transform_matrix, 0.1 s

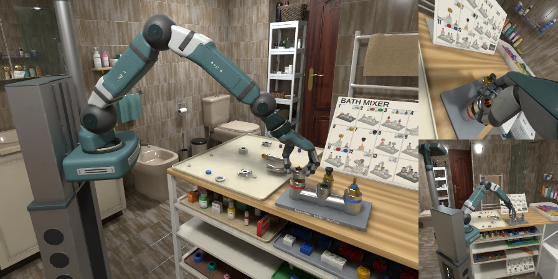R 679 -153 986, 0 0 -100, 96 -26 0, 37, tips 15 20 124, 24 72 125, 6 72 125. Base. Camera 358 -923 1359, 6 95 -31, 100 -8 -4
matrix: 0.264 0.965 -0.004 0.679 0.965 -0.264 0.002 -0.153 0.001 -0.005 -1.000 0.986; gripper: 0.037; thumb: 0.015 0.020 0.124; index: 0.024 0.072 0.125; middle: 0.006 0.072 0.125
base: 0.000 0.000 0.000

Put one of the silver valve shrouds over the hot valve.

matrix: 0.264 0.965 -0.003 0.679 0.965 -0.264 0.002 -0.153 0.001 -0.004 -1.000 0.976; gripper: 0.022; thumb: 0.016 0.033 0.122; index: 0.023 0.066 0.124; middle: 0.006 0.067 0.123
